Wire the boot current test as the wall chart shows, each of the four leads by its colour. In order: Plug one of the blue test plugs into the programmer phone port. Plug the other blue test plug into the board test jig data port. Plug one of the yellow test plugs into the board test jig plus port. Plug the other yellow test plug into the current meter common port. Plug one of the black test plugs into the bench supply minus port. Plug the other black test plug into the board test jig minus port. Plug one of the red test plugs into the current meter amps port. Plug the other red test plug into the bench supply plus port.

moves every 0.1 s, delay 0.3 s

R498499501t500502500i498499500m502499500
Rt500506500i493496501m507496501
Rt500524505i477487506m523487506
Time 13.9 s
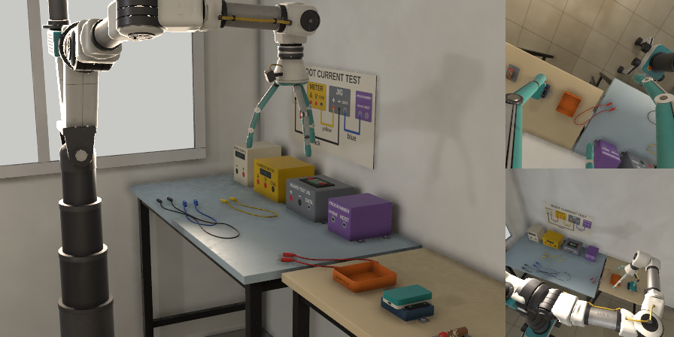C513 R517582669500600500463500593175t500404700i583548700m417548700e436503631

Rt500528506i476486506m524486506
Rt500528505i475486505m525486505
Rt500528502i475486502m525486502
Rt500523500i475486501m525486501
Rt500519499i476486499m524486499
Rt500513497i476486497m524486497
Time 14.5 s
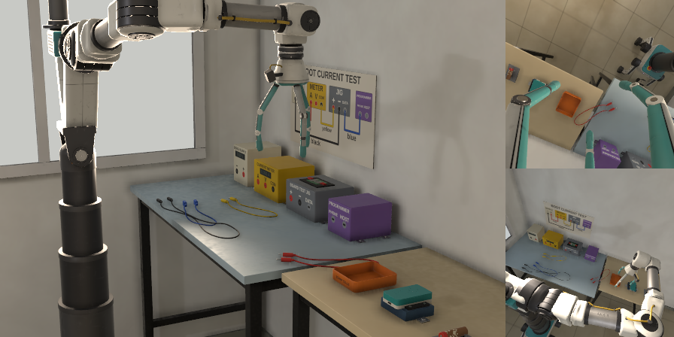C513 R517582669500600500463500593112t500438706i554531706m446531706e436503631

Rt500511497i477487496m523487496
Rt500510496i482490495m518490495
Rt500509496i489493495m511493495
Ri495497497m505497497
hold
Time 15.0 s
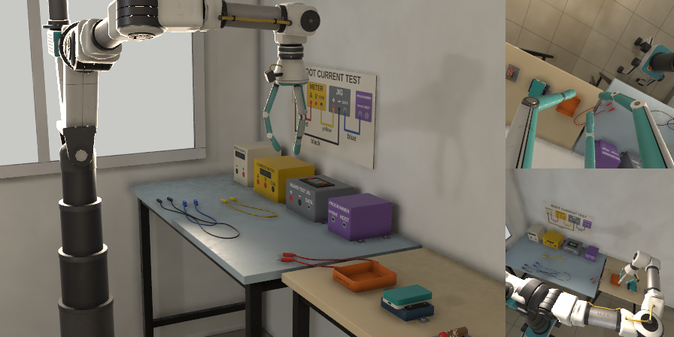C513 R517582669500600500463500593033t500466703i515509703m485509703e436503631

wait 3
R498497501
R497497501
hold
hold
R498498501
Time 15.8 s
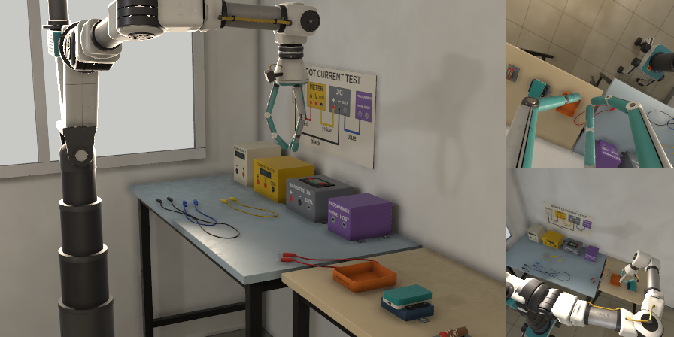C513 R517581669500600500463500593017t500474699i508505700m492505700e436503631

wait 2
R498484501
R498470501
R498458501
R498456501
R498467502
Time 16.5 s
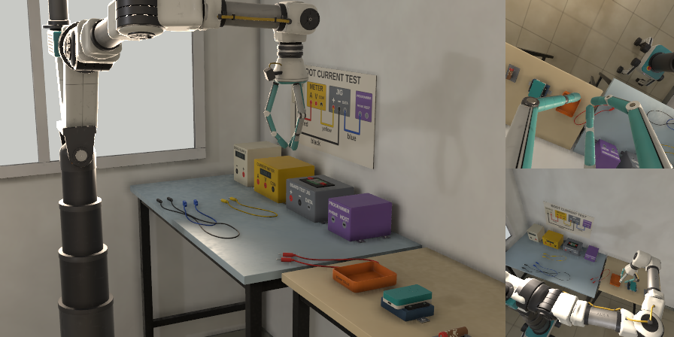C513 R517578669500600500463500593017t500474699i508505700m492505700e435501631

R498480501
R498491501
hold
hold
hold
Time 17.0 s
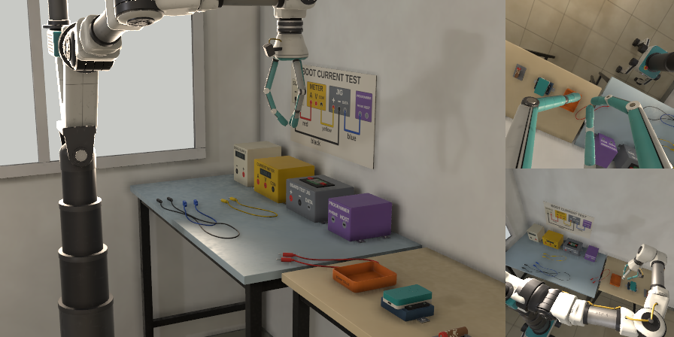C513 R516567669500600500463500593017t500474699i508505700m492505700e435496633

R498499501
R498501501
R498505501e500506500
R498510501e500509501
R498516501e499513502
R499522501e499518502
R499527501e500522502
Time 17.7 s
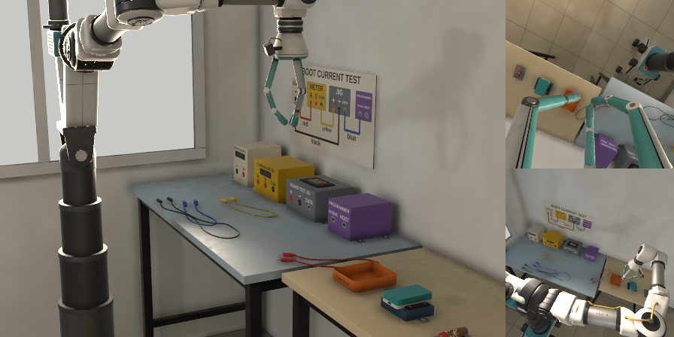C513 R516568669500600500463500593017t500474699i508505700m492505700e434496633

R499532500e500525501
R498533500e500526501
R498531501e500528501
R498530501e501529501
R499529501e501530501
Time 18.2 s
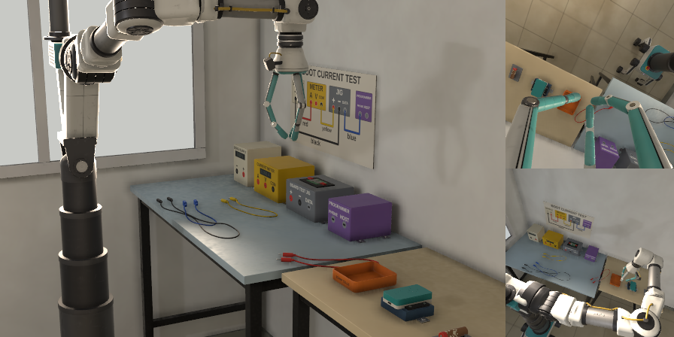C513 R516578669500600500463500593017t500474699i508505700m492505700e434503634

R499529501e501530500
R499528501e501529500
R498526501e501528500
R498527501e501528500
R498527501e502529500
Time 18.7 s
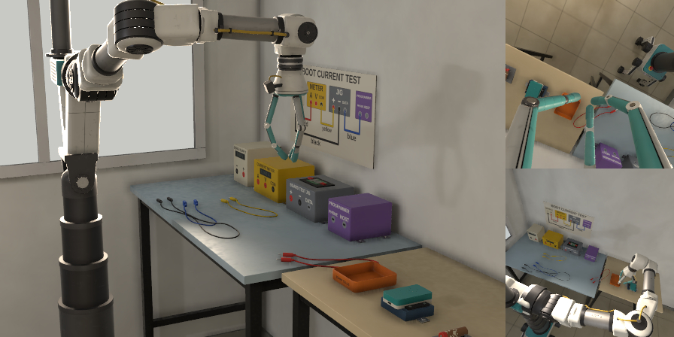C513 R516590669500600500463500593017t500474699i508505700m492505700e434514634

R499527501e502529500
R499527501e502529500
R499526501e502528501
R499527501e502530500
R498527501e502530500
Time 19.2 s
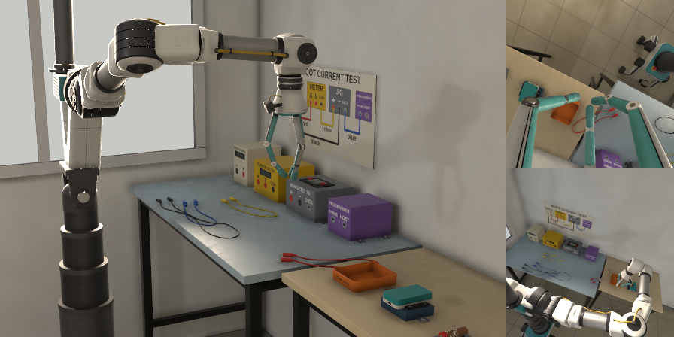C513 R517601669500600500463500593017t500474699i508505700m492505700e434523635

R498526501e502530500
R498527501e502529501
R498529501e503531501
R499530501e503531501
R499529500e503531501
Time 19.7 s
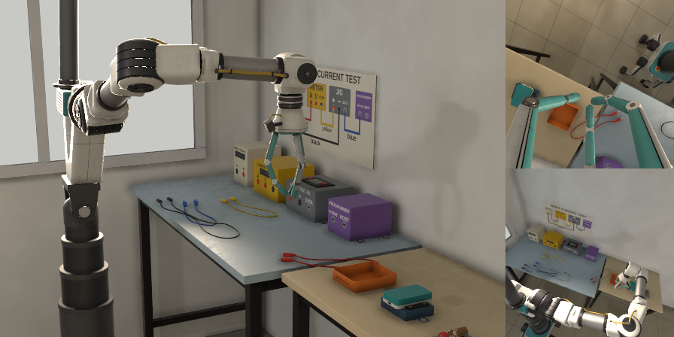C513 R517612669500600500463500593017t500474699i508505700m492505700e434534635

R499528500e503530501
R498528500e503529501
R498526501e502528501
R498526501e502527502
R498524501e502526503
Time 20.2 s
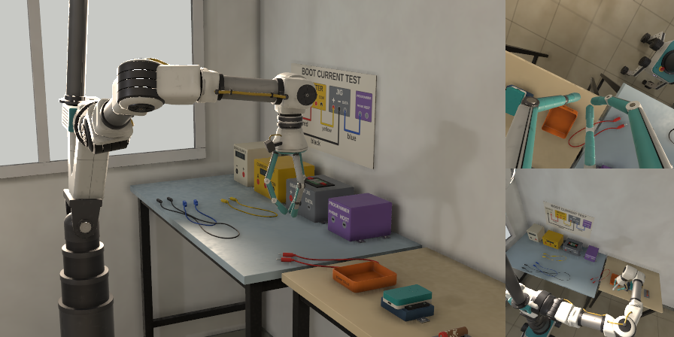C513 R517623669500600500463500593017t500474699i508505700m492505700e434542635

R498522501e501524503
R498517500e500520504
R498511500e500513503
R498505500e500507502
hold
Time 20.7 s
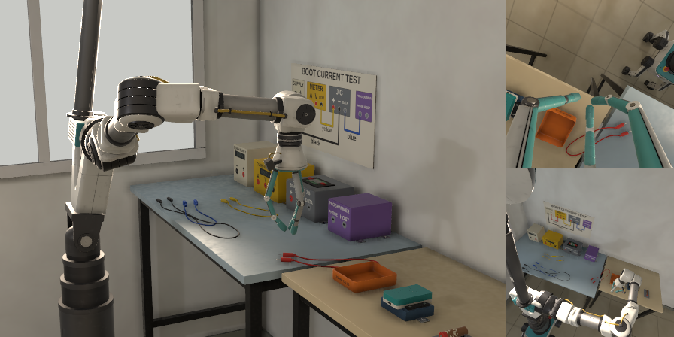C513 R517634669500600500463500593017t500474699i508505700m492505700e433553636

hold
hold
hold
B497503500
B489511500
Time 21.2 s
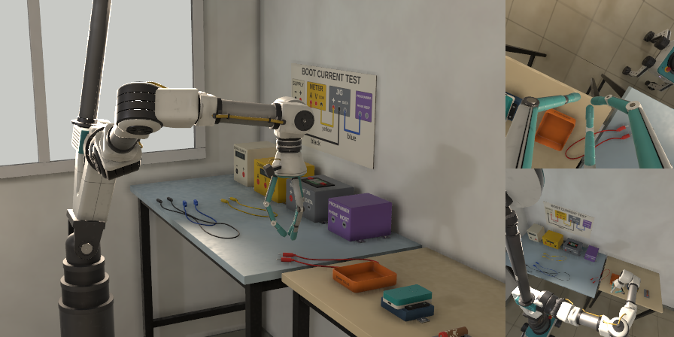C513 R516636669500600500463500593017t500474699i508505700m492505700e433554637

B479523500
B469534500
B464541500
B463541501
B467536500
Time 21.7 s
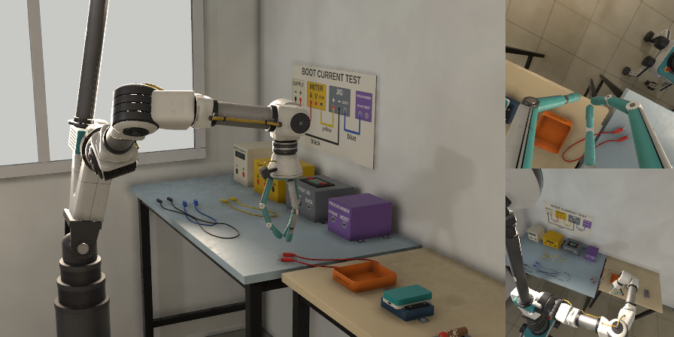C513 R509637671499600501463499593017t500474699i508505700m492505700e422553642

B475526500
B486514500
hold
hold
hold
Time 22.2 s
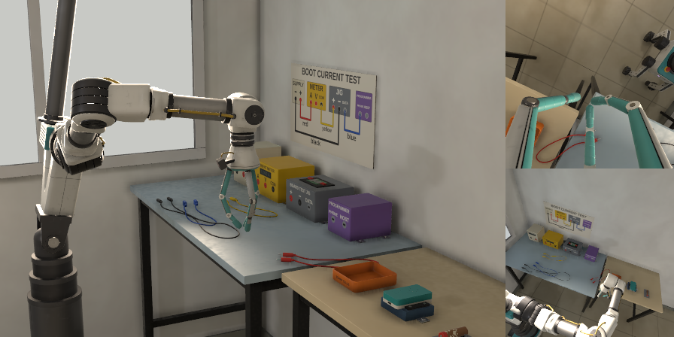C513 R486635685500600500463501593017t500474699i508505700m492505700e403554652

hold
hold
hold
hold
hold
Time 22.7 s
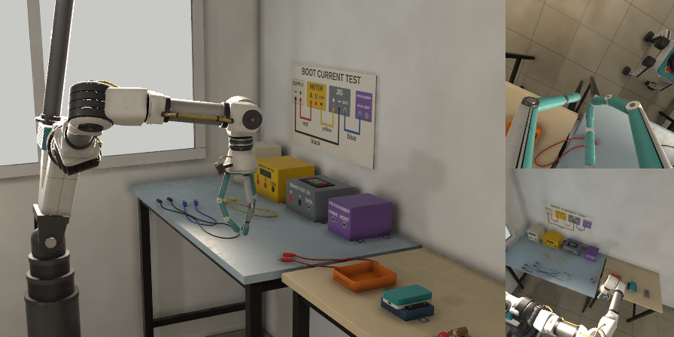C513 R487637682500600501463499593017t500474699i508505700m492505700e403554651

hold
hold
R499499502
R498501506502498500500
R498504514506496499500e502509496
R498509524511493499500e502515493
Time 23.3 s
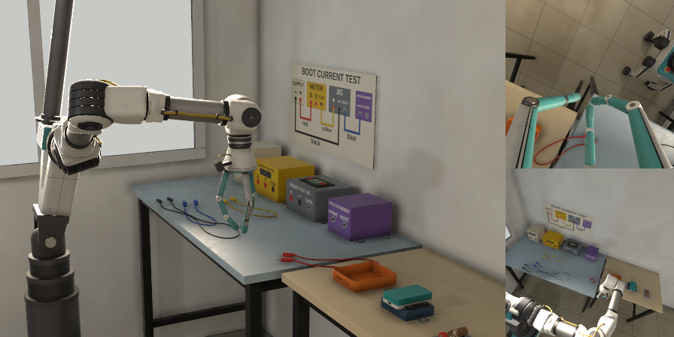C513 R487636684500600500463500593017t500474699i508505700m492505700e403554652

R498512536517490498500e502520491
R498515549522487498500e504527489
R498515562527485496500e505533487
R498512574532483494500e506539486
R498506585537482492500e508546486
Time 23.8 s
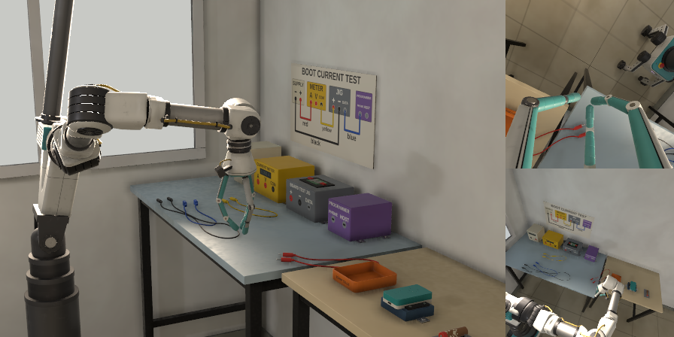C513 R487640694500599515454487588017t500474699i508505700m492505700e404558649

R498498594542482490500e510549488
R500488601545483488500e513554490
R502478604548486486500
R504467605549489485500
R506460604549493485500
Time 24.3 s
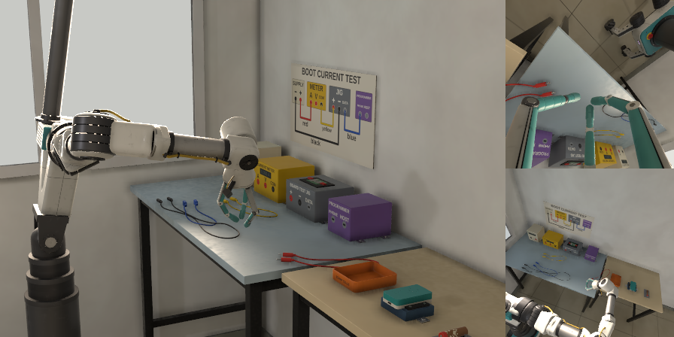C513 R487641729501580560433456560017t500474699i508505700m492505700e407574645

R508455601548497486500
R510456598545501488500
R511460594540504491500e540557523
R511469593534507495500e544555531
R511480594526508498500e548545537
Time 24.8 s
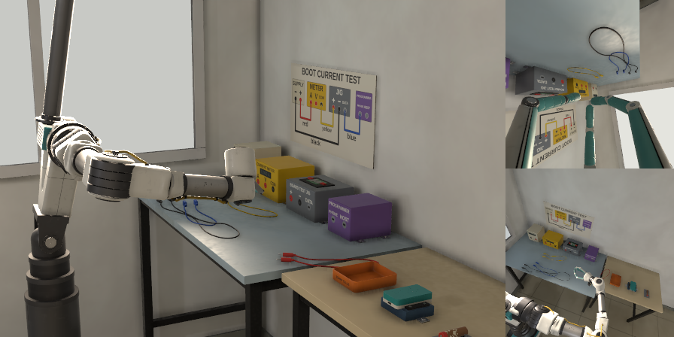C513 R489624772503529596419445519017t500474699i508505700m492505700e417598646

R508493598517509501500e552541545
R508507598507508502500e553534551
R506519597497507502500e553525556
R504528596488505501500
R501533593480502499500e552508566
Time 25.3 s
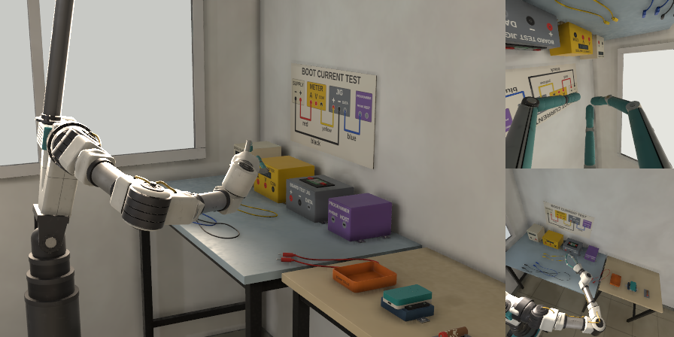C513 R495614808512494599418444507016t500474699i508505700m492505700e436616660

R497536589474499496500e550499570
R490535582470495494500e546489572
R479533575467490493500e542481573
R468530565466485492500e537474572
R456525556467480491500e532468571
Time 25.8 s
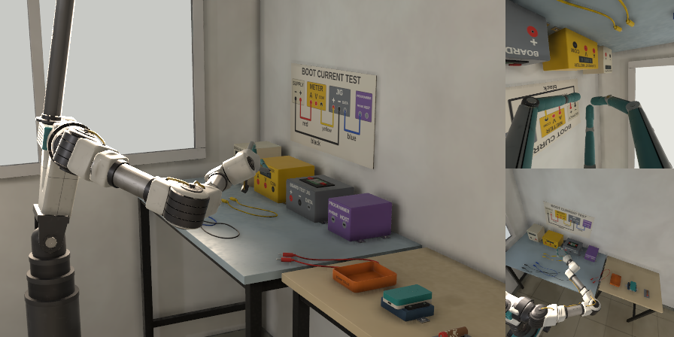C513 R497627843514516598417449521016t500474699i508505700m492505700e456620686

R445521545468475491500e526464568
R438516534470472491500
R434511524472470492500
R434508514474469492500
R436504506477470493500e506465551
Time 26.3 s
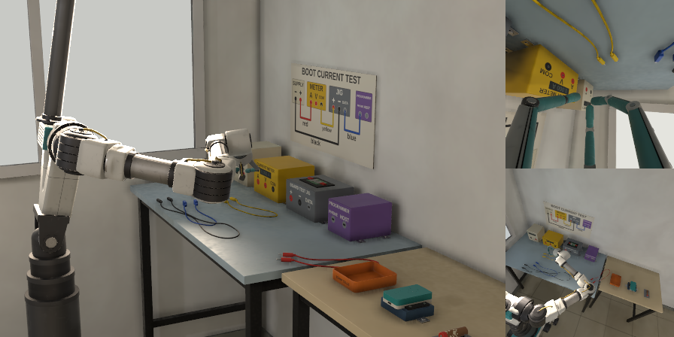C513 R481641864495555584407467516016t500474699i508505700m492505700e469610713

R441501500480471494500e503467545
R447498496483474496500e500470539
R455497494486477497500e499476533
R464497494489481498500e498481527
R473498494491486498500
